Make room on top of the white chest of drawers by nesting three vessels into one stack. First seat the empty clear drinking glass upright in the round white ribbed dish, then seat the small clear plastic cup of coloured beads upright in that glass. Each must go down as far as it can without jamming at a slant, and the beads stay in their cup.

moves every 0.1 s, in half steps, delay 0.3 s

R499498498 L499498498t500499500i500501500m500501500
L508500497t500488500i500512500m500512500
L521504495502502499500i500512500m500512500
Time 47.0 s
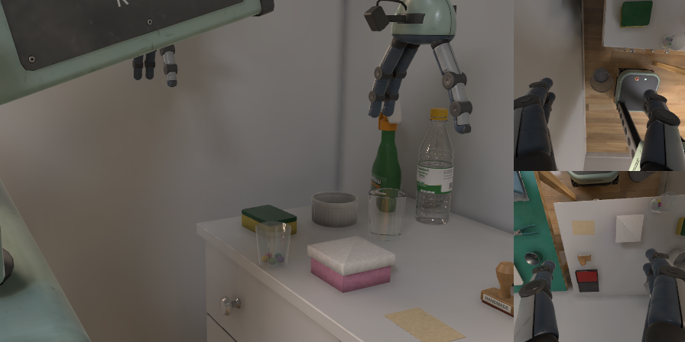C513 R552527452500600500453500588126t500425646i512574647m488574647e536471434 L457522534500600500547500412126t500575645i512426647m488426647e447468512

L548510492501506497500t500489500i500511500m500511500
L578518486503510495500t500493499i500511499m500511499
L604524484503512490500t500494500i500511500m500511500
L622530480504516488500t500494500i500510500m500510500
L630532479506518485500t500494500i500505500m500505500
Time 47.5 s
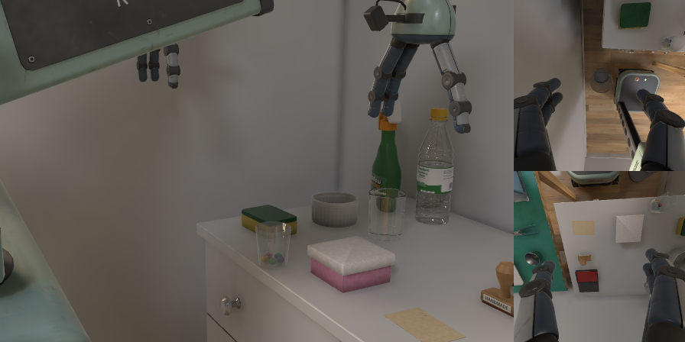C513 R552527452500600500453500588126t500425646i512574647m488574647e535471434 L459522534500600500546500411108t500563646i512438647m488438647e449469512

L634534478508522485500t500495500i500501500m500501500
L636534477507524483500t500497501i500506500m500506500
L636532477507524483500t500498500i500501500m500501500
L636534477504524482500i500502500m500502500
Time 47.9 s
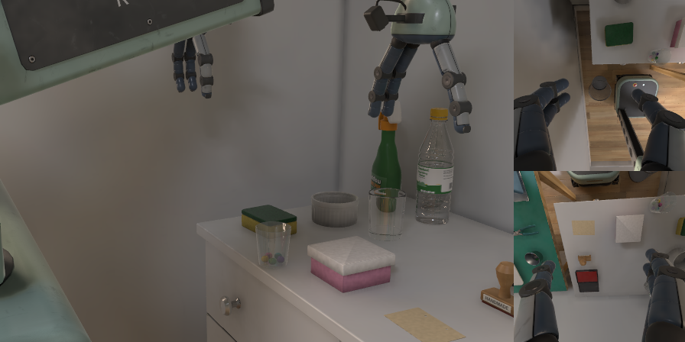C513 R552527452500600500453500588126t500425646i512574647m488574647e535471434 L477527531506600502539500408090t500556646i512449647m488449647e461473509

L636532477504524482500t500489499i500506500m500506500
L636534477504526480500t500498500i500498500m500498500
L636534477504526480500
L636534479504524480500t500504500
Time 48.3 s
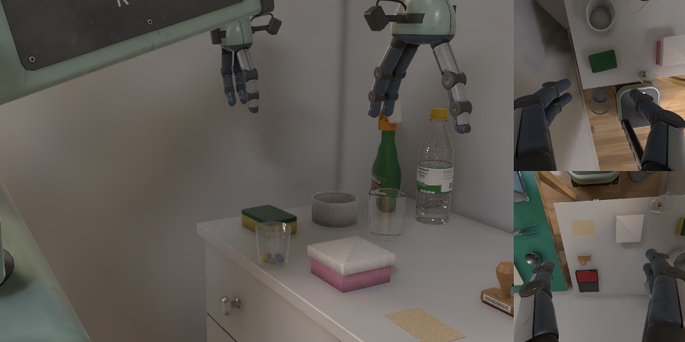C513 R552527452500600500453500588126t500425646i512574647m488574647e535471434 L498532528514599504527500404084t500553646i512452647m488452647e475477506

L636534479502524480500
L636534479502522482500
L634536478501522483500
L628542480501518485500
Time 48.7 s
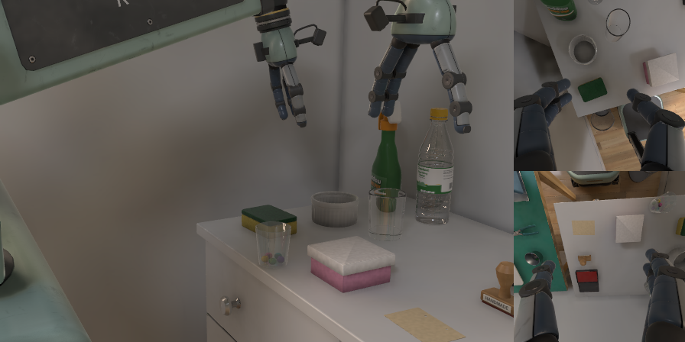C513 R552527452500600500453500588126t500425646i512574647m488574647e535471434 L520538525525597503514500401082t500550646i512451647m488451647e488483505

L618550481500516487500
L594552485501512489500
R500498500 L562550490
L532536493
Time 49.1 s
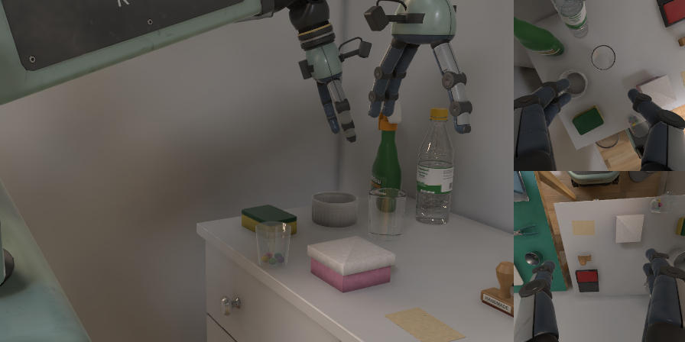C513 R552527452500600500453500588126t500425646i512574647m488574647e535471434 L541544522533594500502500400084t500551646i512450647m488450647e503489505

hold
hold
hold
hold
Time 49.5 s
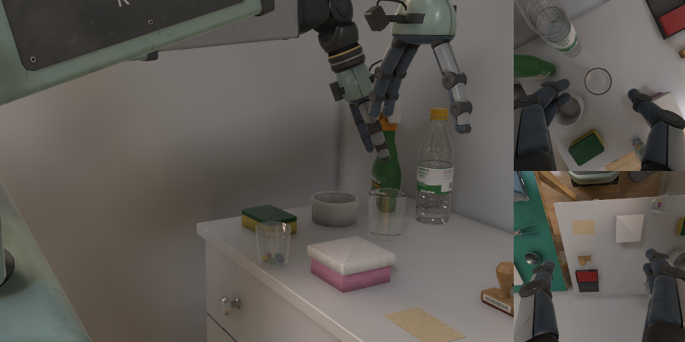C513 R552527452500600500453500588126t500425646i512574647m488574647e536471434 L554552520537593499496500400084t500551646i512450647m488450647e512496505

hold
L500498500
L500496500
hold
L499496498
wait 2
L499500498
L500512500
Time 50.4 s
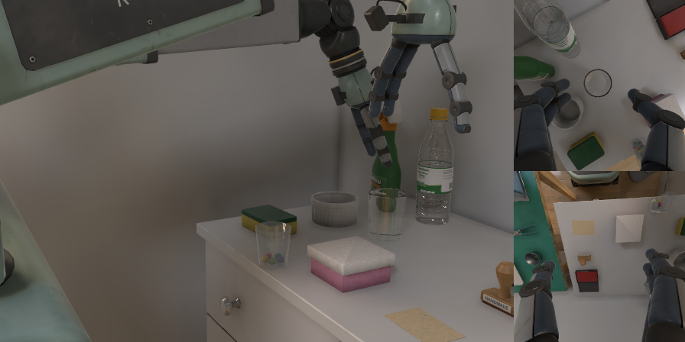C513 R552527452500600500453500588126t500425646i512574647m488574647e536471434 L554553520538593499496500400084t500551646i512450647m488450647e512497505

L502530499
L506560500
L511584501
L513592500
L513586500
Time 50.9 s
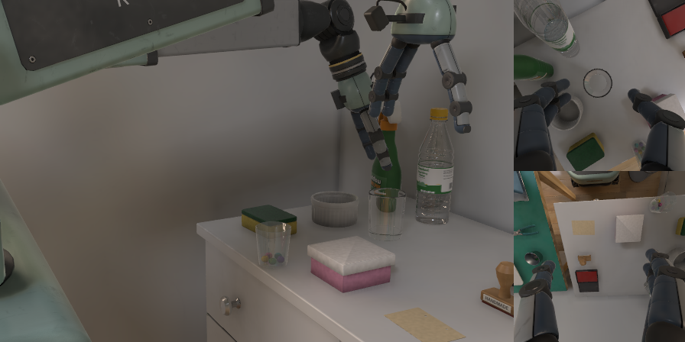C513 R552527452500600500453500588126t500425646i512574647m488574647e536471434 L554556520538593499496500400084t500551646i512450647m488450647e512499504

L512568498
L509552497
L506532498
hold
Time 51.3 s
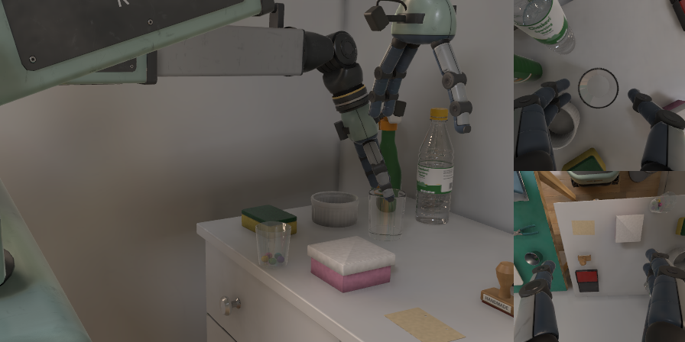C513 R552527452500600500453500588126t500425646i512574647m488574647e536471434 L556569520538593499496500400084t500551646i512450647m488450647e514510505

hold
hold
hold
Lt500492500i500506500m500506500
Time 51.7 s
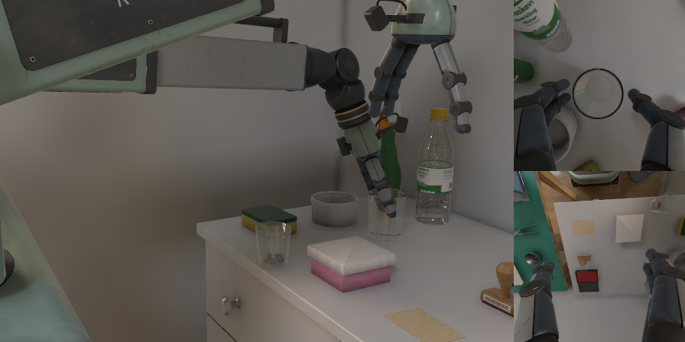C513 R552527452500600500453500588126t500425646i512574647m488574647e536471434 L557575520538593499496500400084t500551646i512450647m488450647e515516505

Lt500486500i500512500m500512500
Li500512500m500512500
Lt500493500i500512500m500512500
Lt500497500i500505500m500505500
Lt500496500i500500499m500505500
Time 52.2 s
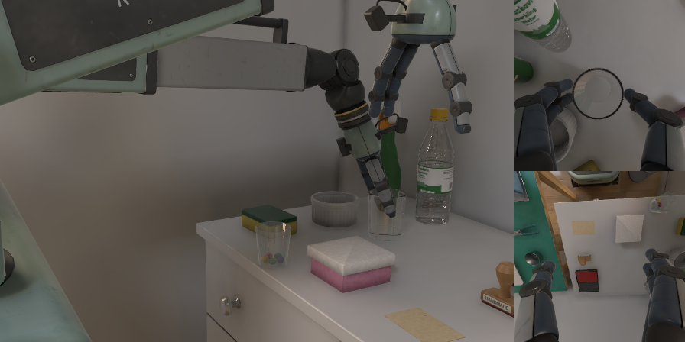C513 R552527452500600500453500588126t500425646i512574647m488574647e536471434 L557575520538593499496500400068t500542646i512457647m488457647e515516505

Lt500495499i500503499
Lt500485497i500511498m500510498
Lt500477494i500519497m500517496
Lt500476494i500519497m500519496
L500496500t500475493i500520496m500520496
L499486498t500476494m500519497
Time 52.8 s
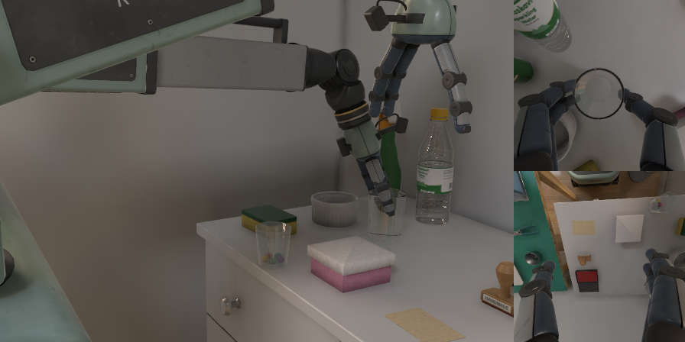C513 R552527452500600500453500588126t500425646i512574647m488574647e536471434 L557575520538593499496500400056t500537645i512463646m488464647e515516505

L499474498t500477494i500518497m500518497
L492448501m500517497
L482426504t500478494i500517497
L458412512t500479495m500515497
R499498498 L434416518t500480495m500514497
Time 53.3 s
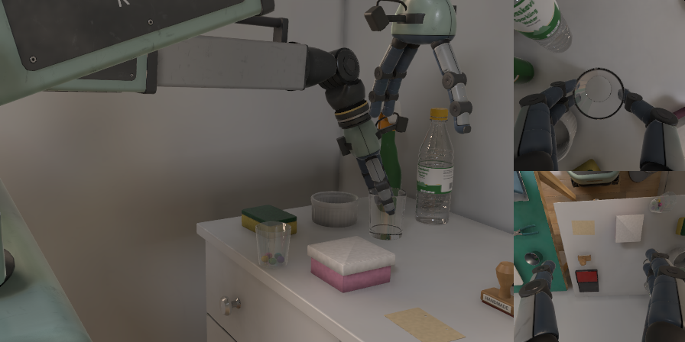C513 R552527452500600500453500588126t500425646i512574647m488574647e536471434 L557574520538593499496500400055t500536645i512464646m488465647e515515505

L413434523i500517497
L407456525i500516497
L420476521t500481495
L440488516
